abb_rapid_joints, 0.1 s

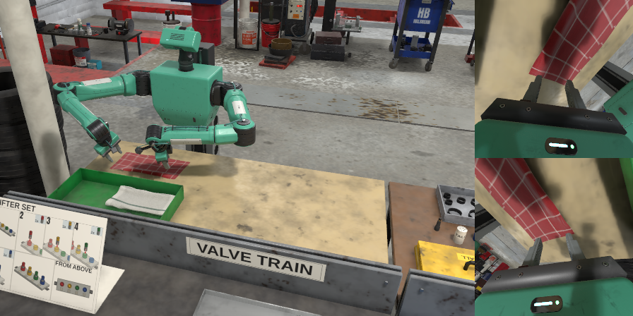R joints 96 39 -99 100 -63 99 -8, 499 -180 85, -47 -2 -88, 83 -37 -43, 47. L joints 90 29 -91 101 116 -95 7, 469 73 86, -46 -3 -89, -81 -39 43, 47. Torso joints 541. Base. Camera 1923 875 1094, -82 -26 -52, -31 95 1
T_ROB_R: MoveAbsJ [95.9,38.9,-99.3,99.9,-63.0,98.5,-7.8], vmax, fine, tool0;
T_ROB_R: g_MoveTo 46.8;
T_ROB_L: MoveAbsJ [90.1,28.9,-91.4,101.4,116.4,-95.2,7.0], vmax, fine, tool0;
T_ROB_L: g_MoveTo 46.9;
Set_torso [541.3];
Set_base [0.0,0.0,0.0];

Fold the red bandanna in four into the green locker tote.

T_ROB_R: MoveAbsJ [99.9,36.7,-100.8,103.8,-64.5,93.4,13.8], vmax, fine, tool0;
T_ROB_L: MoveAbsJ [94.9,26.4,-93.5,108.2,114.8,-89.0,32.4], vmax, fine, tool0;
Set_base [-0.2,0.2,0.0];
